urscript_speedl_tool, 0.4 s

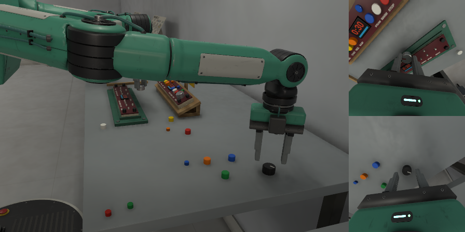R 226 335 586, 0 100 0, 97 0 -26, 48. L -124 284 1024, 0 100 1, -56 1 -83, 29. Base. Camera 1179, 0 37 93, 100 0 0

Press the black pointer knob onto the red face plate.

speedl(in_tool([0.000, 0.000, 0.000, 0.00, 0.00, 0.00]), a=5) # right
rq_move(144) # right
speedl(in_tool([0.024, 0.089, -0.001, 0.01, 0.00, 0.70]), a=5) # left
rq_move(215) # left
set_base([0.000, 0.000, 0.000])
